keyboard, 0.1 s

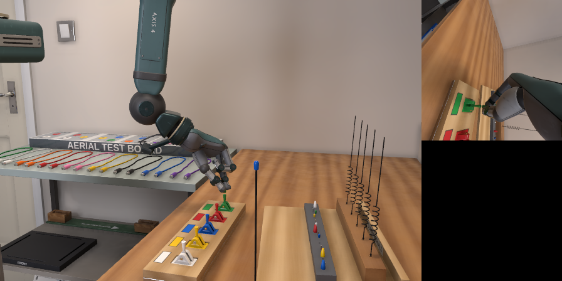R 28 266 864, 40 83 -39, 77 -7 63, 0, tips 15 36 125, 17 51 125, 6 44 66. Base. Camera 342, 0 19 98, 100 1 0

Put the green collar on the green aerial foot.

> f1
